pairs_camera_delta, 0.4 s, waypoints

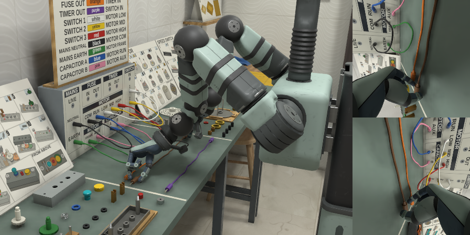R 31 63 1545, 19 59 78, -93 -15 34, 11, tips 13 23 104, 13 56 106, 5 36 62, -8 34 55. L -117 172 1209, -26 93 -26, 92 16 -35, 10, tips 13 -23 105, 13 -56 106, 5 -37 62, -8 -34 55. Base. Camera 566, 3 -95 -32

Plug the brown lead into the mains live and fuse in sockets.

R: position x=+1 y=+4 z=+1 rotation rx=+0.0 ry=+0.0 rz=+0.1 grip=+1 thumb thumb_x=+1 thumb_y=+0 thumb_z=+0 index index_x=+0 index_y=+0 index_z=+0 middle middle_x=+0 middle_y=+0 middle_z=+0 ring ring_x=+0 ring_y=+0 ring_z=+0 | L: position x=+1 y=+4 z=+1 rotation rx=+0.0 ry=+0.0 rz=+0.0 grip=+1 thumb thumb_x=+0 thumb_y=+0 thumb_z=+0 index index_x=+0 index_y=+0 index_z=+0 middle middle_x=+0 middle_y=+0 middle_z=-1 ring ring_x=+0 ring_y=+0 ring_z=+0 | base forward=+0 left=+0 turn_left=+0.0
